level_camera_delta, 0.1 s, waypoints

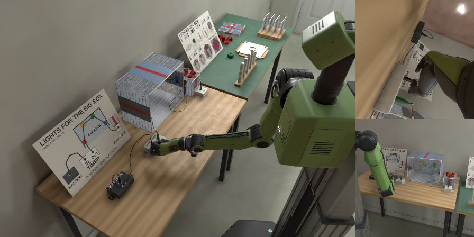R -121 1069 957, -71 26 66, -69 -6 -72, 13, tips 17 27 106, 17 68 108, 6 43 74, -10 40 66. Base. Camera 1133, 0 68 73, 100 1 0

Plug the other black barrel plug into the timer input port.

R522476478501503496501t500498500i500502499m500500500r500500499 B500500500
